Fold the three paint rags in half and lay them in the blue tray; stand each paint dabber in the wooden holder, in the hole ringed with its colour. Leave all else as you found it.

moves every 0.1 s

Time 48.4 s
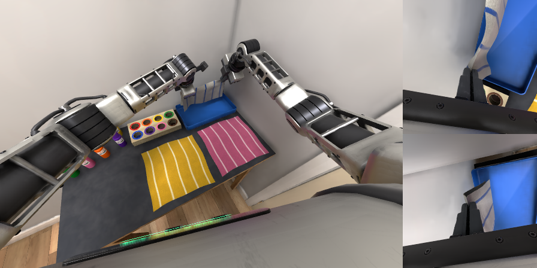C555 R527601404475582551537557426002e570565311 L483600382490581558536557426002e444556293 E488555

R495516517504500502500 L494517516504500501500
R493516515504500502500 L493516514503501502500
R494513511503500501500 L494513511502500501500
R496508507502500500500 L496508507502500501500
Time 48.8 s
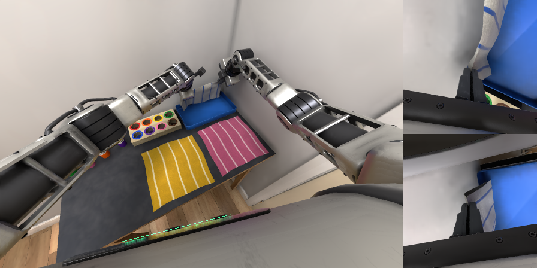C555 R525607410473579555535561429002e564564313 L481607388489578561535561429002e449556293 E488555

R498503503 L498504503
hold
L500500500
hold
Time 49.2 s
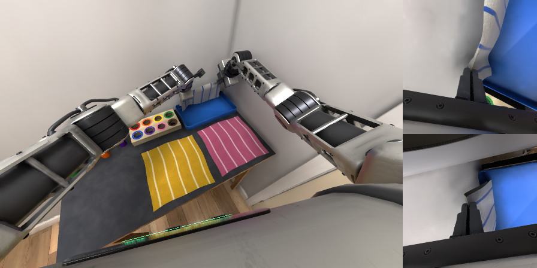C555 R524608411473579555536561430002e563564313 L480608389488577562535562429002e450556293 E488555

hold
hold
hold
hold
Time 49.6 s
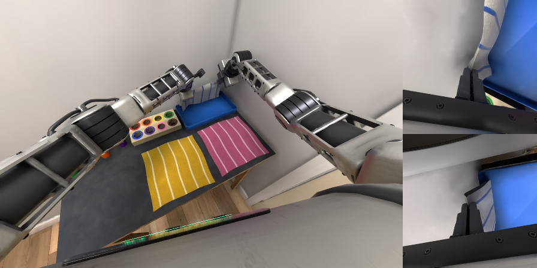C555 R525608411473579555536561430002e563564313 L480608389488578562535562429002e450556293 E488555

hold
hold
hold
hold
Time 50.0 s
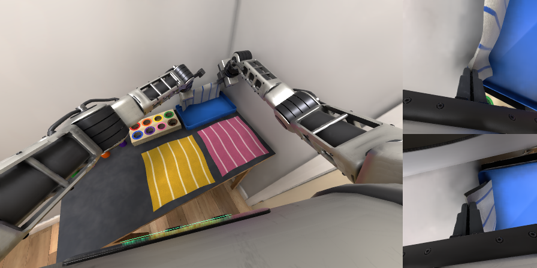C555 R525608411473579555536561430002e563564313 L480608389488578562535562429002e450556293 E488555

hold
hold
hold
hold
Re497503499
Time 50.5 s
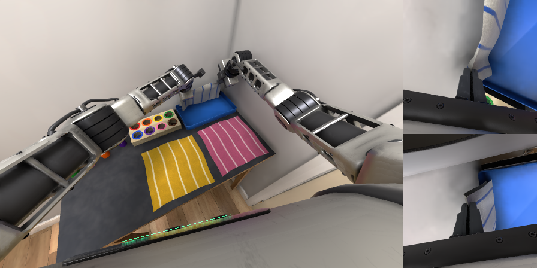C555 R525608411473579555536561430002e563564313 L480608389488578562535562429002e450556293 E488555

Re493505498
Re491506497
R500501500e490506497
Re490506497
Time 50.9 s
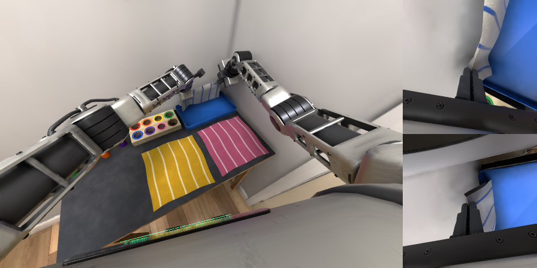C555 R524608411473579555536562430002e560566312 L480608389488578562535562429002e450556293 E488555

Re491505498
hold
hold
hold
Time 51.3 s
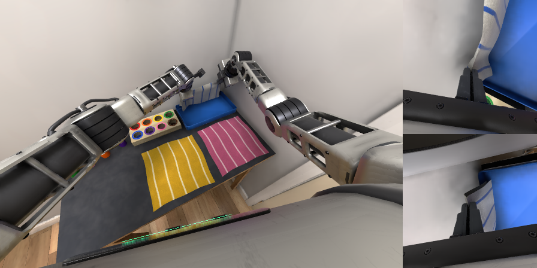C555 R524608411473579555536561430002e558567311 L480608389488578562535562429002e450556293 E488555

R501501499 L501501499
R502502498 L501502498
R503504495499500500500e508503498 L502504495499499499500
R503505494e510503498 L503506494498499499500
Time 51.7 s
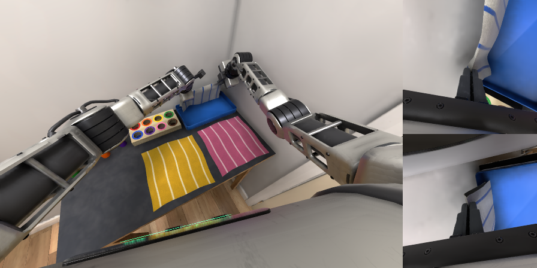C555 R525609410473579555536561429002e559568311 L481609388489578561536561429002e450557293 E488555

R504506493499500500500e510504497 L505507493
R504507492498500500500e508504496 L505508492498499500500
R505509493e508504497 L503508493
R503509493499500500500e508504497 L504508494498500500500
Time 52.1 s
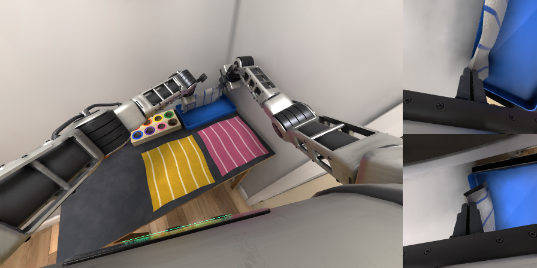C555 R527613407473581553536559428002e563570309 L483613385488580559536559428002e450559292 E488555

R503509493499500499500 L503509493
R504509493499500499500 L503509493499499500500
R503508494498500500500 L503509493499499500500
R504508494498500500500 L504508493498500500500
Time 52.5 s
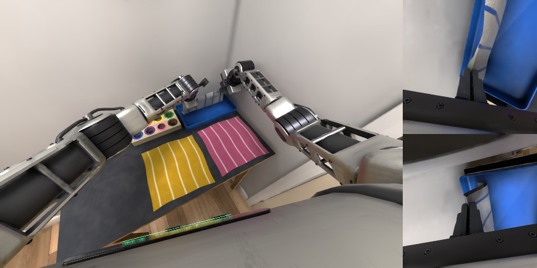C555 R529617404474582551536557426002e565572308 L484617382488581557537557427002e451561291 E488555

R504509493499500499500 L504508493498500500500
R504509492499500499500 L504508493
R504508493499500499500 L504508493498499500500
R504508493498500499500 L503509493
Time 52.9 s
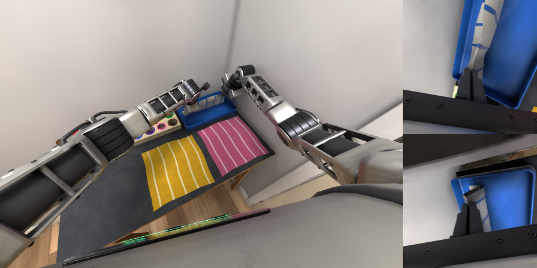C555 R530621401476583550537555425002e567574305 L486620379487583555537555425002e451562291 E488555

R503508493 L504508493498500499500
R503508493499500500500 L503508493
R504508493499500500500 L503508493498499500500
R504508494499500499500 L504509493
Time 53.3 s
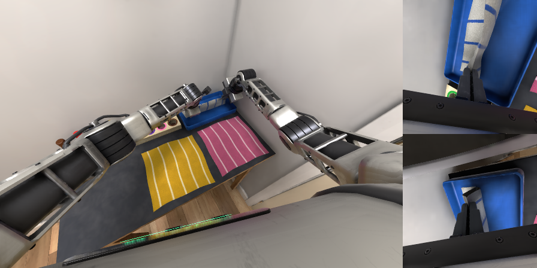C555 R532624398476584548537554424002e569576304 L487624376488584553538553424002e452564290 E488555

R504508493498500499500 L504508493498500500500
R504509493 L503508493
R504508493499500499500 L504508493498499500500
R503508493499500499500 L504509492498499500500
